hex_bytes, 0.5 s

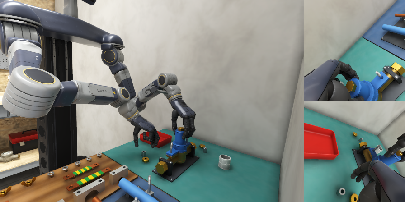R -14 301 653, 0 100 0, 99 0 16, 53, tips 15 12 125, 24 80 126, 6 81 126, -10 40 61, -22 40 55. L 128 227 607, 0 100 0, -62 0 78, 34, tips 15 -21 124, 24 -70 126, 6 -70 125, -10 -40 64, -21 -39 58. Base. Camera 353, 1 16 99, 100 -5 0

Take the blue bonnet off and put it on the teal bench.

6F182C70780F7EF89563280080080080080080080D7FA8008017FB8217FE7FF80F8067FA7DB800800800CE58077E97F97FF8137FC7FE8147F98018017D08067F97CC800800800
